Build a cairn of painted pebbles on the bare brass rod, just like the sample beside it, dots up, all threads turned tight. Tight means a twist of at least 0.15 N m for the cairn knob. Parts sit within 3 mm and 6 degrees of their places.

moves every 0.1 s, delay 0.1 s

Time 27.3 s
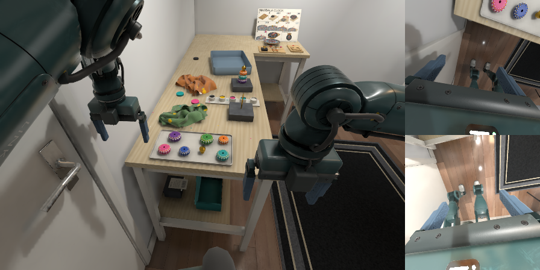C540 R535584303500600500600500492110e609539288 L446595357500600500600500493110e475502299 E504541

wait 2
B503497500
B506494499
B508490499
B510488498
B513485498
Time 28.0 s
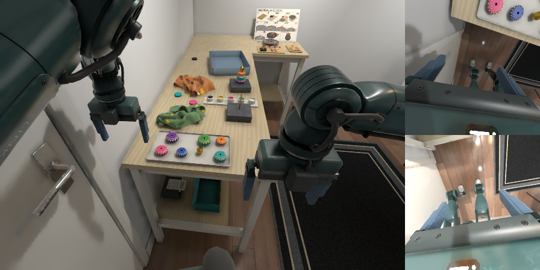C540 R535584303500600500600500492110e609539288 L446595356500600500600500493110e475502298 E504541

B516482498
B519479498
B521477497
B523474497
B524472497
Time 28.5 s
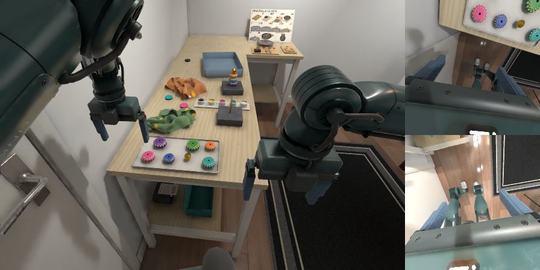C540 R535584303500600500600500492110e608539288 L446595356500600500600500493110e474502298 E504541

B526470496
B529468496
B531466496
B532464496
B532462495
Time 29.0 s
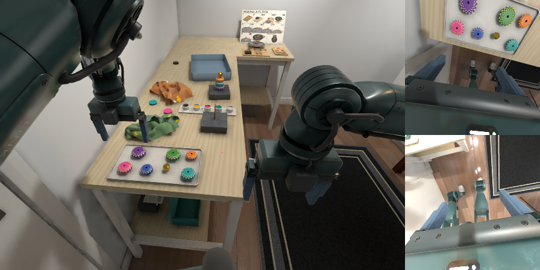C540 R535584303500600500600500492110e607539287 L446595356500600500600500493110e473502297 E504541

B533461495
B535460495
B536460495
B537459495
B536459495
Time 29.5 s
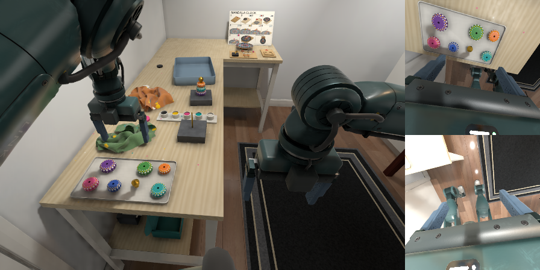C540 R535584303500600500600500492110e607539287 L446595356500600500600500493110e473502297 E504541

B536459495
B536459495
B537458495
B536459495
B535460495
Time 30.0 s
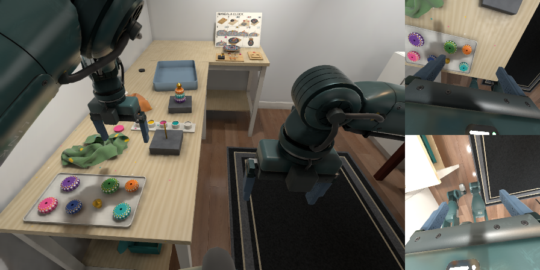C540 R535584303500600500600500492110e607539287 L446595356500600500600500493110e473502297 E504541

B534462495
B533463496
B532464496
B530465496
B528467496
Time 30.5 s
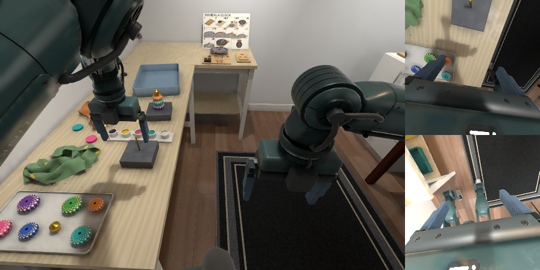C540 R535584303500600500600500492110e607539287 L446595356500600500600500493110e473502297 E504541

B526470496
B525472496
B523474497
B521476497
B519479497
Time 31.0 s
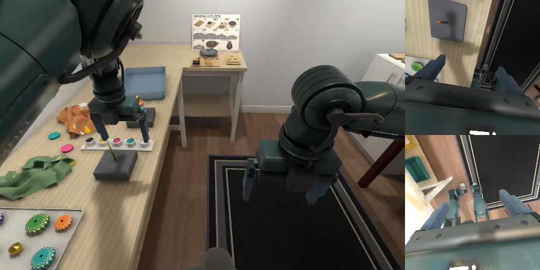C540 R535584303500600500600500492110e608539287 L446595356500600500600500493110e474502298 E504541

B516482498
B514485499
B511488499
B508491498
B505494499
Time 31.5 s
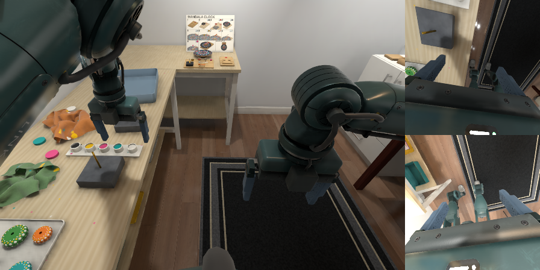C540 R535584303500600500600500492110e609539288 L446595356500600500600500493110e475502298 E504541

B503497500
hold
hold
hold
hold
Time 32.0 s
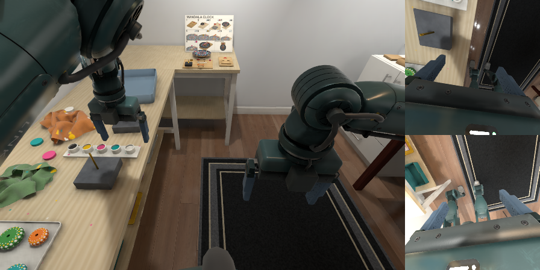C540 R535584303500600500600500492110e609539288 L446595356500600500600500493110e476502299 E504541

hold
E503500
E521499
E551498
E586497
E614495
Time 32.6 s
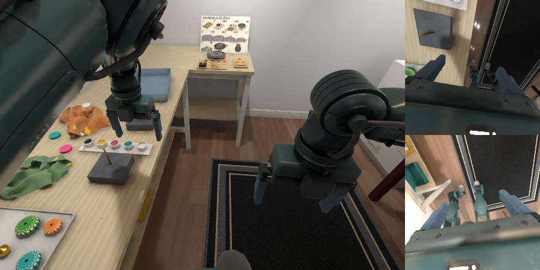C540 R543584299500600500598500481110e615539276 L460595362500600500598500482110e483502301 E510540

E625495
E618495
E594496
E558498
hold
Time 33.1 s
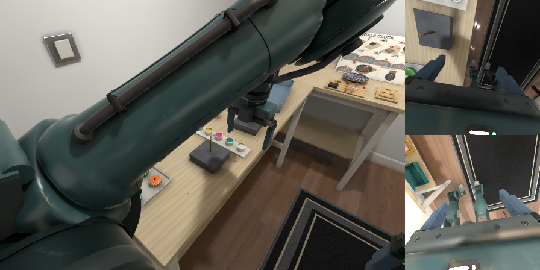C539 R574585263500600500572500430110e621539204 L539596361500600500572500430110e525503298 E544539

hold
hold
hold
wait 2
L493500502500500500461
L485500505500499500500
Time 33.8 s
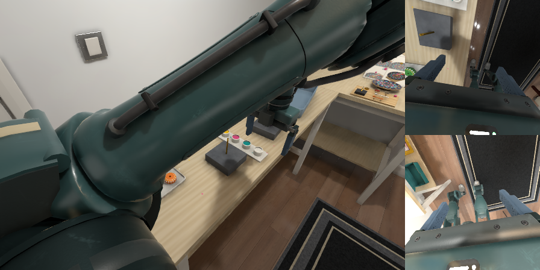C539 R576585258500600500567500426110e619539197 L547596358500600500567500426110e529503296 E547539

L473501510
L462501515500498500500
L453501518500497500500
L450501518500497500500e482489523
L449502519500497500500e479490526
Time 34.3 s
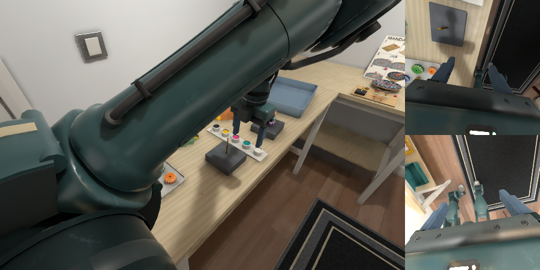C539 R576585258500600500567500426110e619539197 L532596364500600500569500428071e525500302 E547539

L449502519500498500500e480494526
L448502519500498500500e486501522
L448501518500497500500e491507521
L448502518500497501500e490509522
L448502519500497501500
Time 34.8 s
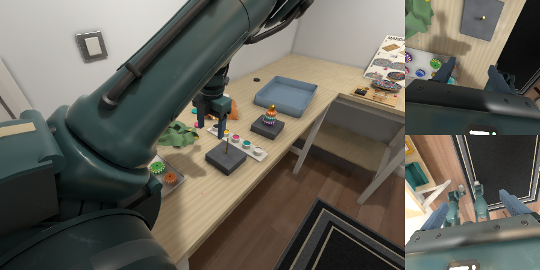C539 R576585258500600500567500426110e619539197 L505597375501600500573499431071e516498315 E547539

L448502520
L448501520500498500500
L448501519500497500500
L449502519500497500500e468504526
L449502519500497500500e467505524
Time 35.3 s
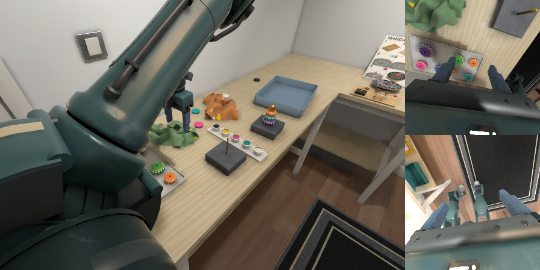C539 R576585258500600501567500426110e619539197 L478597385500600500576499435071e504501329 E547539

L448501519501497500500e466508523
L448502519501497501500e466511522
L449502519500497501500e465512520
L452501518
L457501516500498500500
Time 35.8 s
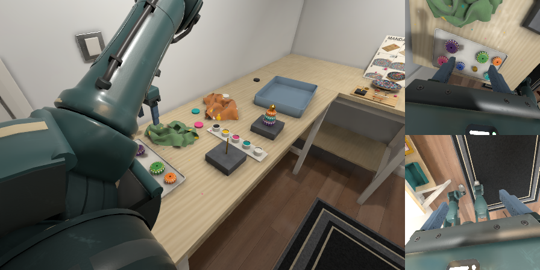C539 R576585258500600501567500426110e619540197 L451598396500600500579500439071e486505342 E547539

L468501512
L479501508501499500500
L491500504501499500500
hold
L500500500
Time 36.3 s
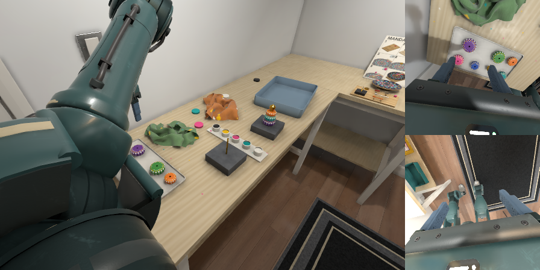C539 R576585258500600500567500426110e619540197 L436599401500600500581500441071e475511347 E547539

L500500500
hold
R500504500e500504500 L500503500e499503500
R500510500e500510500 L500510500e499510500
R500517500e500518500 L500518500e500517500
R500522500e500521500 L501523500e500521501
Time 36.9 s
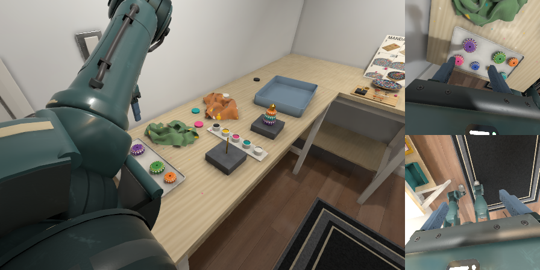C539 R576585258500600500567500426110e619540197 L436598401500600500581500441071e475510347 E547539

R500525500e500523500 L501525500e500523501
R500525500e500523500 L500524500e500523501
R500521500e500521500 L500521500e500521500
R500521500e500520500 L500521500e500521500
R500521500e500521500 L500521500e500521500
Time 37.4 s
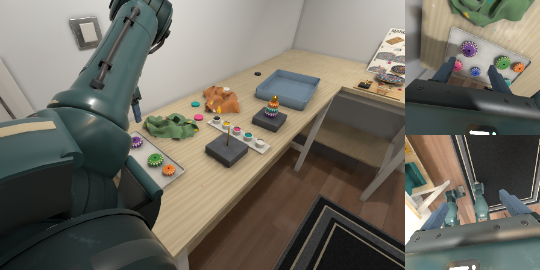C539 R576587258500600500567500426110e619541197 L436600401500600500581500441071e475511347 E547539

R500519500e500520500 L500519500e500520500
R500520500e500520500 L500520500e500520500
R500520500e500520500 L500520500e500520500
R500520500e500520500 L500520500e499520500
R500520500e500520500 L500520500e500521500
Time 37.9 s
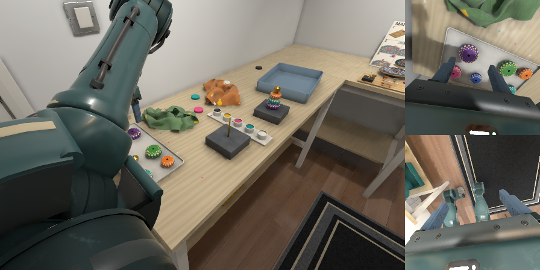C539 R576587258500600500567500426110e619541197 L436600401500600500581500441071e475511347 E547539

R500520500e500521500 L500520500e500521500
R500516500e500519500 L500516500e500518499
R500509500e500512500 L500509500e500512498
Le500505499
hold
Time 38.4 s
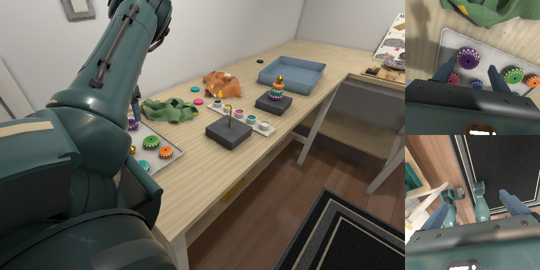C539 R576585258500600500567500426110e619539197 L436598401500600500581500441071e475510346 E547539

hold
hold
hold
L497504500
L495508500
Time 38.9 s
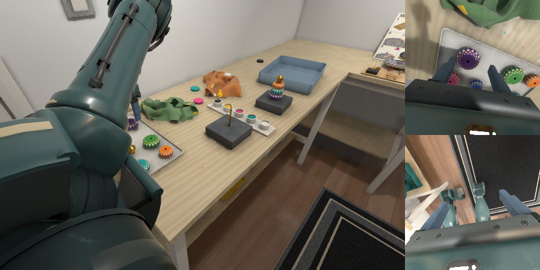C539 R576584258500600500567500426110e619539197 L436598401500600500581500441071e475510346 E547539

L493514500
L494517501
L496517501
L498516501
L499514499
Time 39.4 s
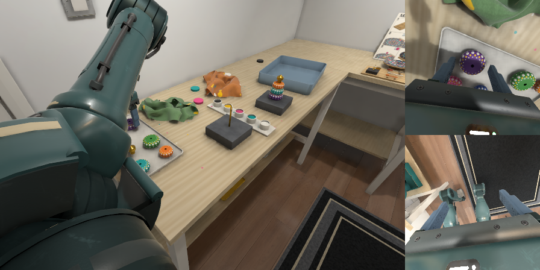C539 R576584258500600500567500426110e619539197 L433606402500600500581500441071e472514348 E547539

L500511500
L501507500
hold
hold
hold
L500499500499500500460
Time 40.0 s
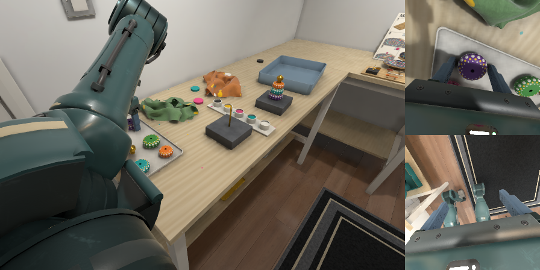C539 R576584258500600500567500426110e619539197 L433610401500600500581500441071e472517349 E547539

L500500500499500500460
L499500500500500500460
L500500500501500500460
L500500500500500500490
L500500500500500500490
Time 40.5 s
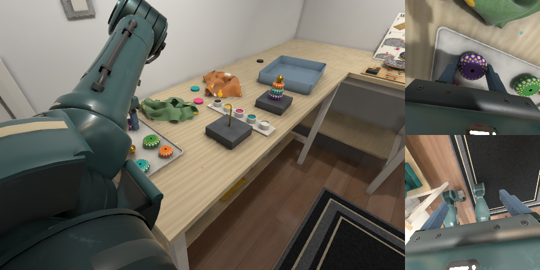C539 R576584258500600500567500426110e619539197 L433610401500600500581500441057e472517349 E547539

L500496500500500500490
L500489500
L501476500500502500500
L501462500500506500500
L504451499500509500500e504471488
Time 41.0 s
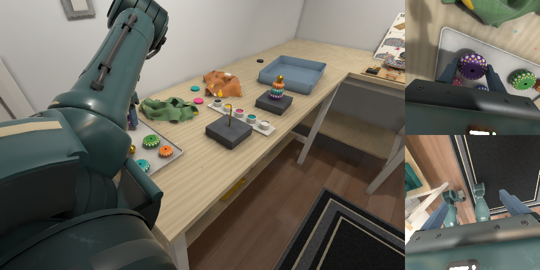C539 R576584258500600500567500426110e619539197 L433603401500600500580500439057e472515348 E547539

L508445499499511500500e506469485
L516446498499513501500e511470483
L524449497500513501500
L533455496500513500500
L542465494500513500500
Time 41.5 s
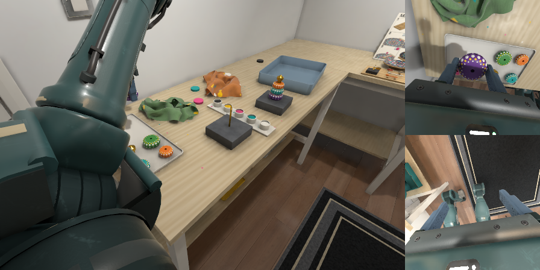C539 R576585258500600500567500426110e619539197 L441576400499600500565500424057e477499340 E547539

L550476494500514500500
L555486493500513500500
L557493493499513499500
L557498493499513499500e526496483
L557499493500513500500e524497483
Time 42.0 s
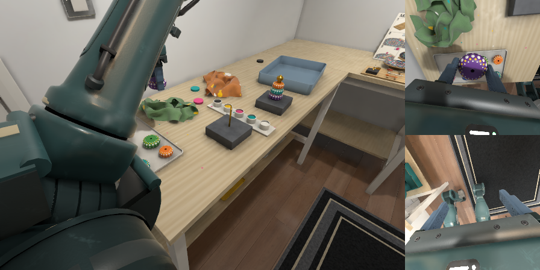C539 R576585258500600500567500426110e619539197 L469567397500600500545500410057e493493330 E547539

L557499493500513500500
L558499493500513500500
L557500494500513500500
L557500494500514500500
L557501493500513499500
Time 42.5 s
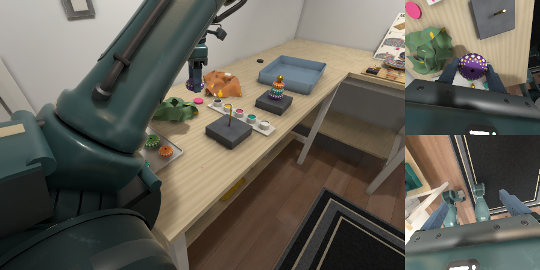C539 R576584258500600500567500426110e619539197 L498567393499600500522500402057e506493321 E547539

L555504493500513499500
L551509494500512500500e522516492
L539513496500510500500
L523516497500506499500
R500500500 L508512499500503499500
